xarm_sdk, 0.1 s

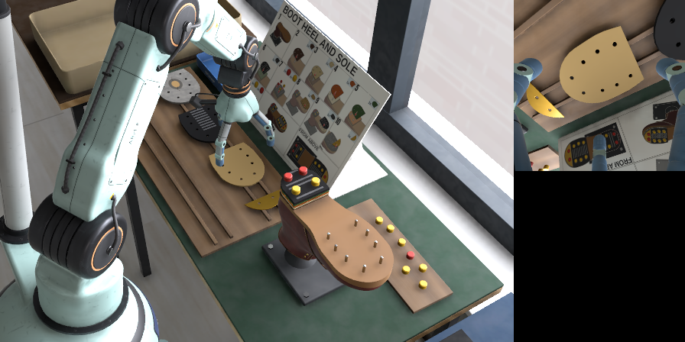R 398 245 899, 0 0 -100, 87 49 0, 133, tips 0 -75 147, 65 37 147, -65 38 147. Base. Camera -129 -738 1947, 35 60 -72, 86 -50 1
arm.set_servo_cartesian([398.2, 244.8, 898.5, 179.8, -0.2, 119.4])
arm.set_gripper_position(797)
arm.move_thumb(0.0, -74.8, 146.6)
arm.move_index(64.7, 37.0, 147.1)
arm.move_middle(-64.5, 37.5, 147.0)
base.move(0.0, 0.0, 0.0)

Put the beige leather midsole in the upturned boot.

arm.set_servo_cartesian([398.7, 245.7, 884.5, 179.5, -0.3, 120.2])
arm.set_gripper_position(800)
arm.move_index(65.0, 37.1, 147.0)
arm.move_middle(-64.9, 37.1, 146.9)
base.move(-0.1, 0.0, 0.0)
